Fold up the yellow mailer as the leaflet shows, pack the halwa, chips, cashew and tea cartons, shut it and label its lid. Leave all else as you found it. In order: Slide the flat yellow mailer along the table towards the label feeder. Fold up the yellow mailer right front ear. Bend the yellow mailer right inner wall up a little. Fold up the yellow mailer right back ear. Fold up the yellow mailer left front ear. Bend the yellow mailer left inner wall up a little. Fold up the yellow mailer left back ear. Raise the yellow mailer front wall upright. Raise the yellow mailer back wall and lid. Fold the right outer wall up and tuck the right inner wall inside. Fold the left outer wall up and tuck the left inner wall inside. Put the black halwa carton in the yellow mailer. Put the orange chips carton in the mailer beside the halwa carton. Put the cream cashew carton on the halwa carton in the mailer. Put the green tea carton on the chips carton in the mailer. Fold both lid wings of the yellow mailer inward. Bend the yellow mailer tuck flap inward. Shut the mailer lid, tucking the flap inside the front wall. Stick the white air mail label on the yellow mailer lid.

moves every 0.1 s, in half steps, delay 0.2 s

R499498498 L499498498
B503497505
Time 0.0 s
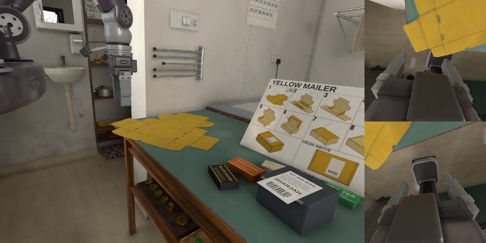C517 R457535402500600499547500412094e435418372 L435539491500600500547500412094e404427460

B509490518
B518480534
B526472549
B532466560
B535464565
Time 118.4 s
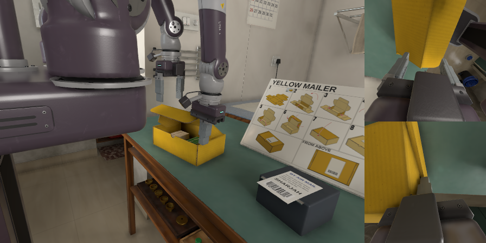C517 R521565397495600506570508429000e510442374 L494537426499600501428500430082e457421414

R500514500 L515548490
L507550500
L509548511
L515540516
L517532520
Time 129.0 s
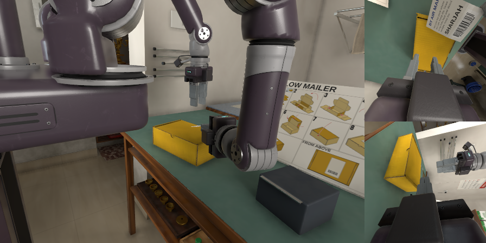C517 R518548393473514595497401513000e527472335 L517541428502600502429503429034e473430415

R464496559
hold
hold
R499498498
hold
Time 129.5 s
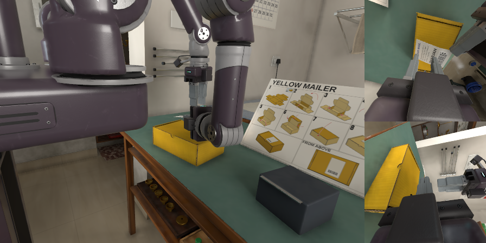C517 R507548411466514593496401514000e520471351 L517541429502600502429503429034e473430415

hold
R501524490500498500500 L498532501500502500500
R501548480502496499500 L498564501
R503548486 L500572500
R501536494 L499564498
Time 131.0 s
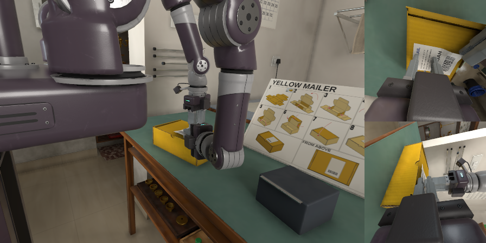C517 R508560409465514592495401513008e523484351 L517565428502600502429503430034e483447418

R508496476
R516494451 L498510501
R525490432 L497496499
R527486428 L496480498
R515488453 L483478485
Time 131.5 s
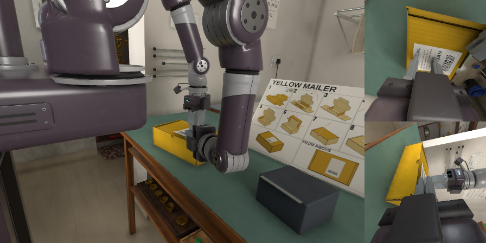C517 R510560403465514593495401513008e525484346 L517565428502600502429503430034e483447418

R503494482 L468488473
L475508480
L490522492
L500524500
L500514500
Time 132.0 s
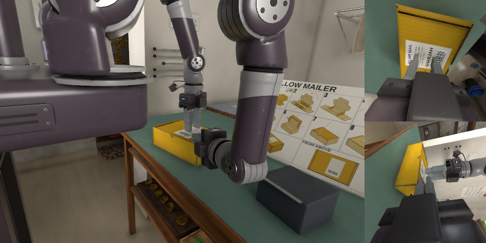C517 R514558393465513593496401513008e528482337 L513564424502600503429504430034e482445416

L497496499
L495482496
L480480480
L464488466
L469508474
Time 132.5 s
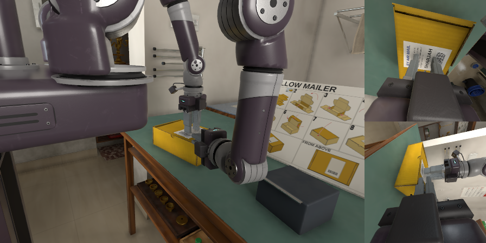C517 R514558393465513593496401513008e528482337 L513564424502600502429503430034e481444416

L489522490
L497524499
R499492503499500498523 L499516503
R498454501 L498504501
R497420499500500500540 L498488501500500500530
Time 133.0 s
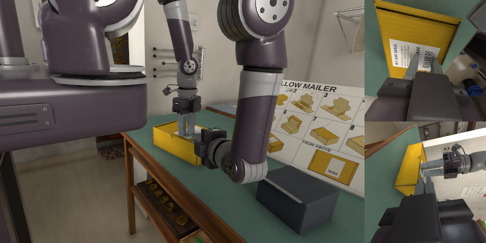C517 R514558393465514593496401513008e528481337 L508566419502600502429503430034e481443413

R497420499500500500532 L498448501
R497434499501498502538 L498406501502500499540
R497444499503498501500 L496392498502500499530
R497450499 L496398498
R497468499 L497436499
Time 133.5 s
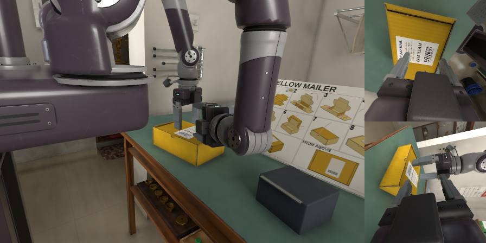C517 R514542393465514593495401514092e525466336 L508555420502600503429503430085e476435412

L498476501498500501500
hold
hold
hold
hold
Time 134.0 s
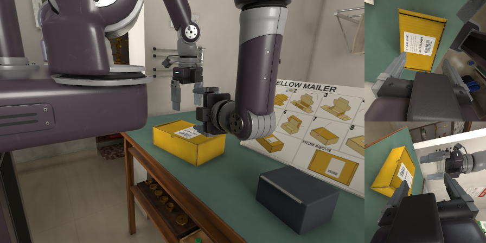C517 R514536393465514593495401513094e523460336 L508541419502600502428503430094e468426410

hold
hold
hold
hold
hold
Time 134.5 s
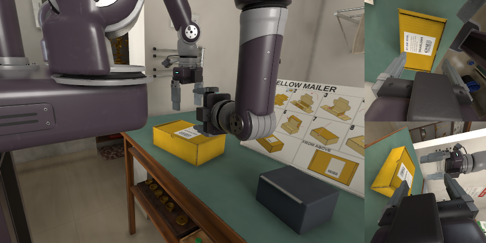C517 R514536393465513593495401513094e523460336 L508541419502600502428503430094e468426410

hold
hold
hold
hold
hold
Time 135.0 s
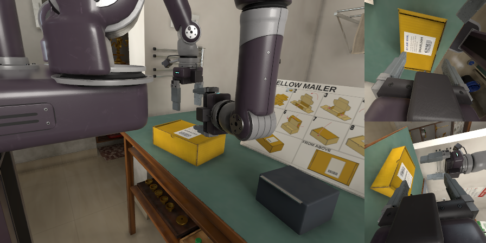C517 R514536393465513593495401513094e523460336 L508541419502600502428503430094e468426410

done
